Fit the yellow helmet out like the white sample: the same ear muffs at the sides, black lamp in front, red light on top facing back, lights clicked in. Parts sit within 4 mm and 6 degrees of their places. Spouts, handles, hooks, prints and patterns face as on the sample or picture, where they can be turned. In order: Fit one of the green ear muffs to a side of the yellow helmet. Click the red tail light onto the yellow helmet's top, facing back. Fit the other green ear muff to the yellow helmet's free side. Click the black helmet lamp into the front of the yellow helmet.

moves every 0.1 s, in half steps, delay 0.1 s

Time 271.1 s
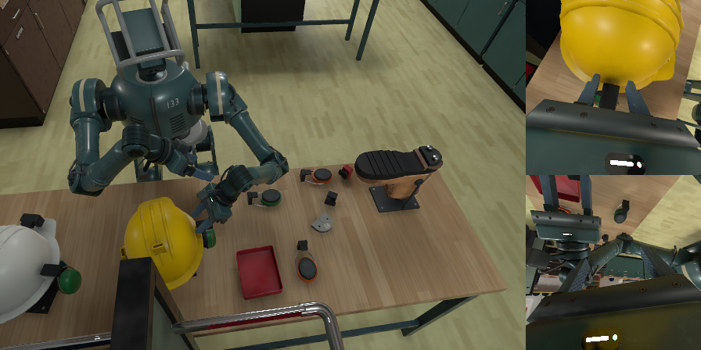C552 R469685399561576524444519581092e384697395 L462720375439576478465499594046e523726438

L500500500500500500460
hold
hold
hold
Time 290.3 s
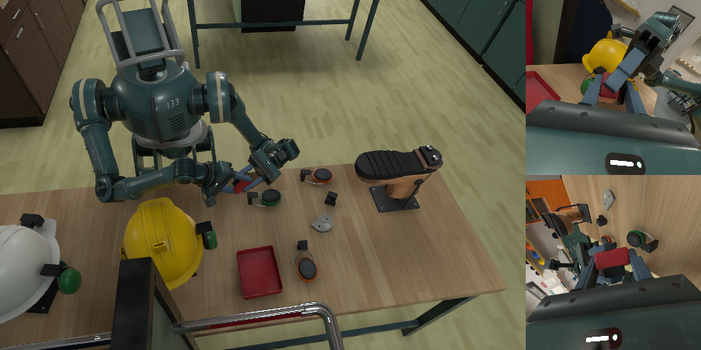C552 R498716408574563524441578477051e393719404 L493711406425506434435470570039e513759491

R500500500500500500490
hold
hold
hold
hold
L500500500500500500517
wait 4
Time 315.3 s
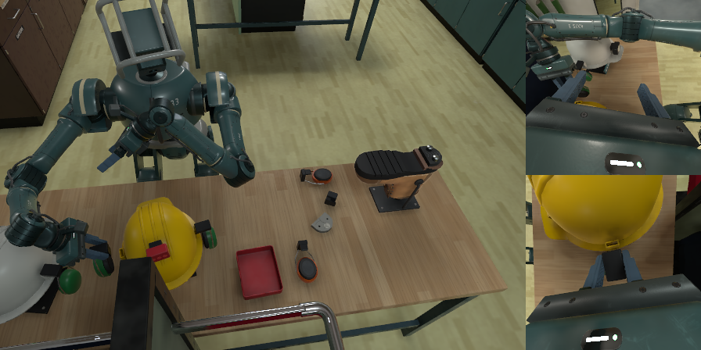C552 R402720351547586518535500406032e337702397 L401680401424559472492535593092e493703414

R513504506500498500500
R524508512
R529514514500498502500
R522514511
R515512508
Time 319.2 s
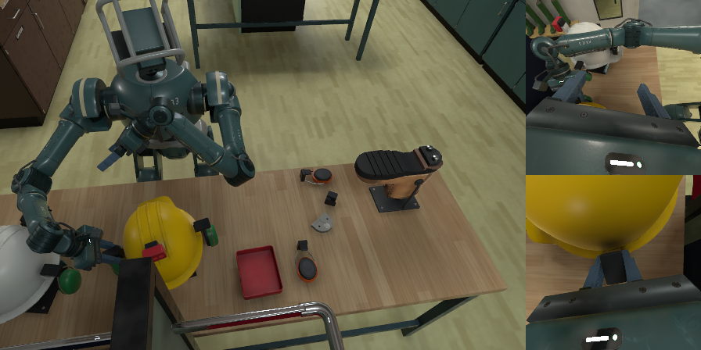C552 R408733353550585518536498407032e336710399 L401679401424559471492535593092e493703414

R506528501501498506500
R504516501501498508500
R504504501
R502492502499500506500 L502500498
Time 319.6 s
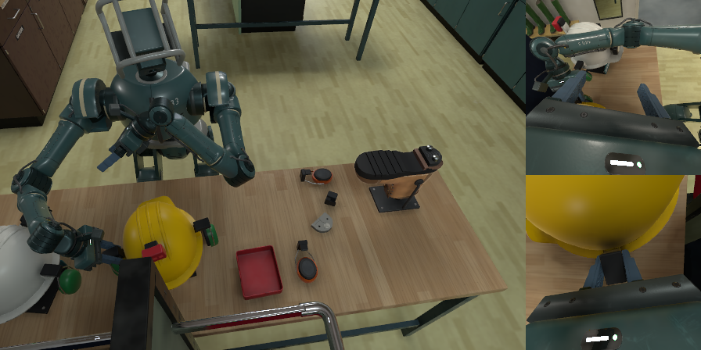C552 R408733353548586518537499407032e337710399 L401680401424559471492535593092e493703414

R502490502
R502492502500500500515
hold
R502498500
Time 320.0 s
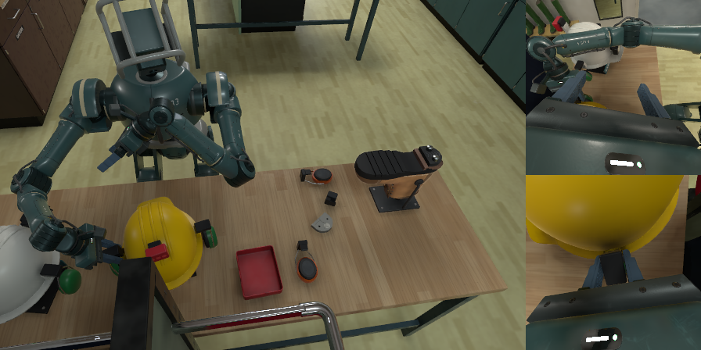C552 R408732354546587518537500407039e337708398 L401679401424559471492535593092e493703414

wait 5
R500502500
hold
hold
hold
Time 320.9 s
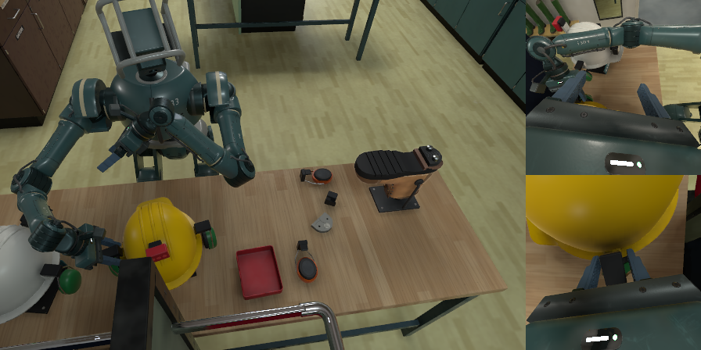C552 R408732354546587518537500407047e338708398 L401680401424559472492535593092e493703414

R502476502503500491500
R505452503506500485500
R505446503507500483500
R505456503508498485500
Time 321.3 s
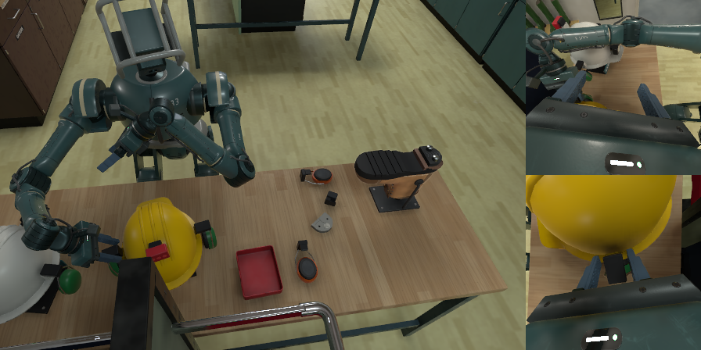C552 R409726354552583520537500407047e337707398 L401680401424559472492535593092e493703414

R505476503
hold
hold
R500500500500500498460
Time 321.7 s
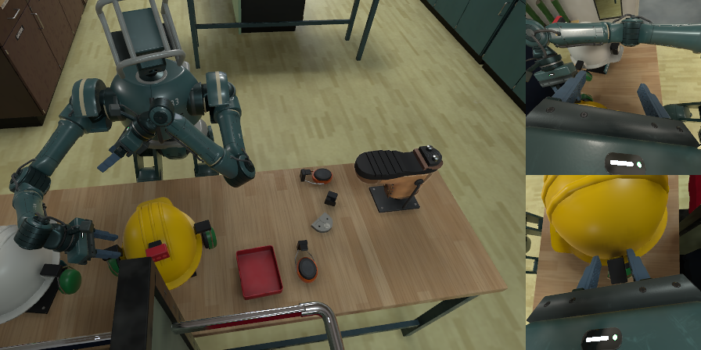C552 R409721354556579523537500407047e338706398 L401680401424559472492535593092e493703414

R500500500500500498460
R498500500500500500460
R500500500500500502464
hold
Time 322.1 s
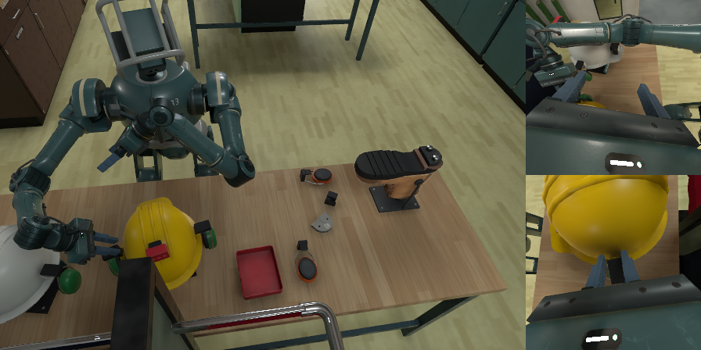C552 R409721354557579523537500407018e338706398 L401680401424559472492535593092e493703414

hold
hold
hold
R500502500
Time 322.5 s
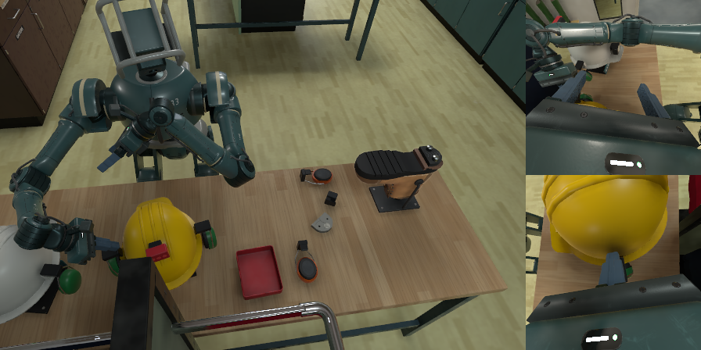C552 R409721354556579523537500407000e338706398 L401680401424559472492535593092e493703414

R500506500
R500512500
R500514500
R502514500
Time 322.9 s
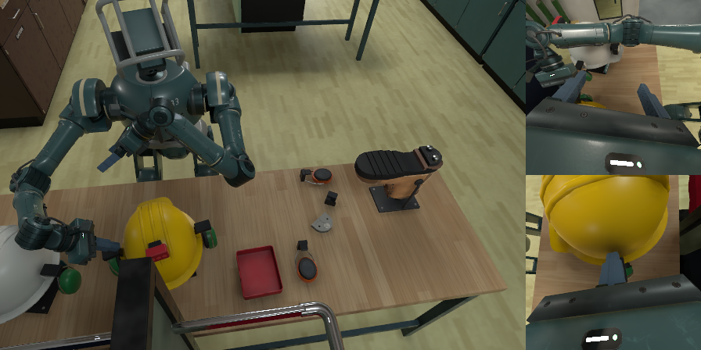C552 R410722354557579523537500407000e338707398 L401680401424559471492535593092e493703414

R504516501
R507518503
R509526505
R509532505
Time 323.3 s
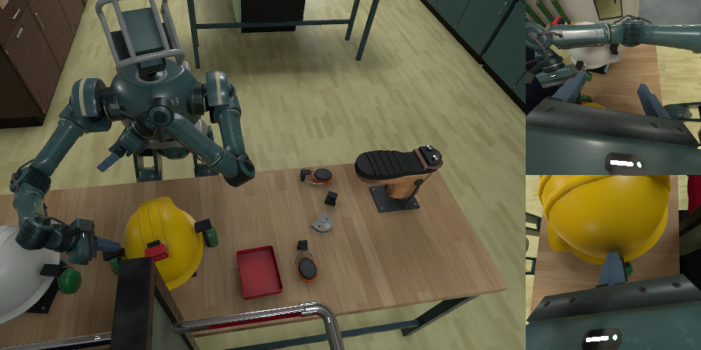C552 R410723355557579522537499407000e337707398 L401679401424559471492535593092e493703414

R507538503
R505536503
R503538504
R502544502
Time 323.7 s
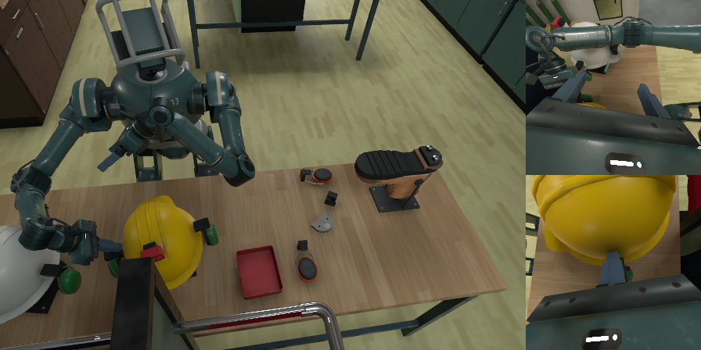C552 R410724355558578522537498407000e337709399 L401679401424559471492535593092e493703414

R504552501503500504500
R504556501
R507554503
hold
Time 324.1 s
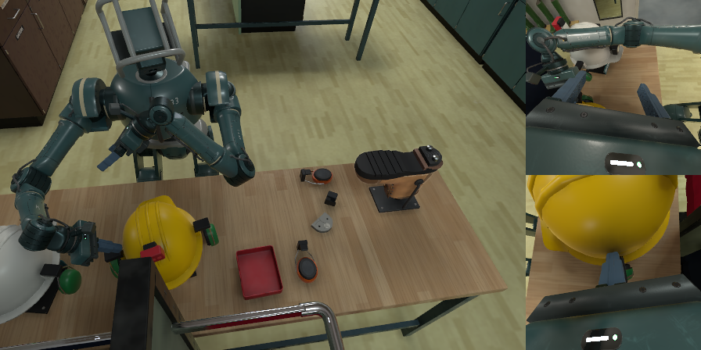C552 R410727355558578521537498407000e336710399 L401679401424559471492535593092e493703414

hold
hold
R507550503
R507558503
R505560503
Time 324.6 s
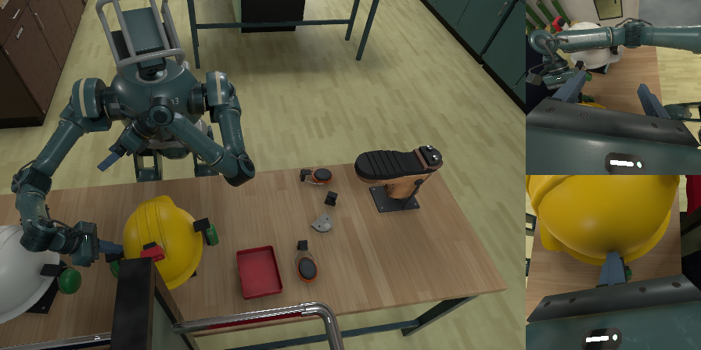C552 R410727355559578521537497407000e336710399 L401679402424559471492535593092e493703414

R505560503505500507500
R501504494500500500510
R501504494500500502505
hold
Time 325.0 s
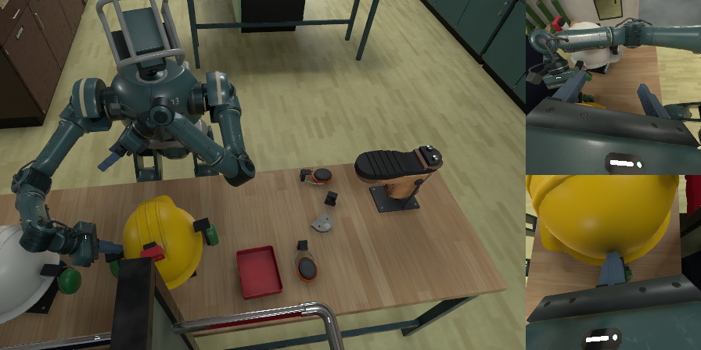C552 R410727354560577521537497407003e336710399 L402680401424559471492535593092e493703414

R500508502500500502500
hold
R502506500
R502502500503500504500
R502496500503500508540
